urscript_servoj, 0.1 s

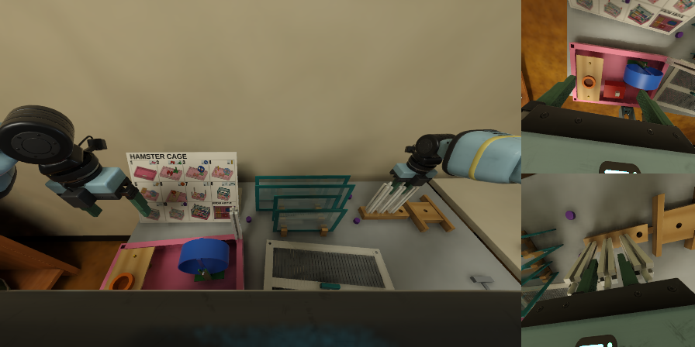R joints 102 52 -121 59 107 -66 3, 524 -514 926, 1 0 -100, 1 -100 0, 35. L joints 106 74 -90 128 96 -94 54, 332 332 1084, 0 -1 -100, 0 -100 1, 110. Torso joints 509. Base. Head 0 45. Camera 105 0 1437, 71 0 -71, 0 -100 0
servoj([1.7885, 0.9158, -2.1117, 1.0368, 1.8716, -1.1553, 0.0438]) # right
rq_move(175) # right
servoj([1.8554, 1.2978, -1.5635, 2.2404, 1.6771, -1.6410, 0.9471]) # left
rq_move(0) # left
set_torso([0.509])
set_base([0.000, 0.000, 0.0000])
set_head([0.0006, 0.7868])

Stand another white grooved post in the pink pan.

servoj([1.7875, 0.9164, -2.1106, 1.0342, 1.8718, -1.1557, 0.0410]) # right
rq_move(255) # right
set_base([0.000, 0.000, 0.0001])
set_head([-0.0014, 0.7872])
